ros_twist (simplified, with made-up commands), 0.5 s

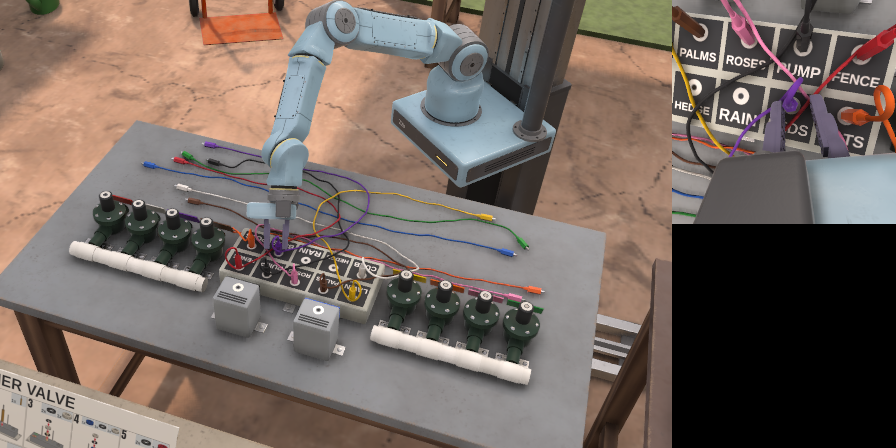R 721 257 71, 35 56 -75, 87 -49 4, 27. Base. Camera 1265 1303 1268, -39 -60 -69, -85 52 3

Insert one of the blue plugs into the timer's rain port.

twist: {linear: {x: -0.030, y: -0.038, z: 0.117}, angular: {x: -0.17, y: -0.01, z: 0.10}}
gripper: {position: 0.027}
cmd_vel: {linear: {x: 0.000, y: 0.000}, angular: {z: 0.000}}
